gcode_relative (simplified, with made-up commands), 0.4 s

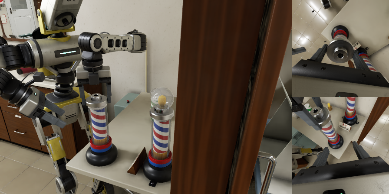R 445 -189 1037, 24 66 -71, 94 -34 1, 76. L 438 -51 1053, 0 0 -100, 49 87 0, 79. Base. Camera 1098 -396 1399, -68 60 -42, 66 75 0

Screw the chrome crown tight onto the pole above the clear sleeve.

T2 G91 G1 X0.0 Y0.0 Z0.0 A0.0 B-0.2 C-13.1 S73.2
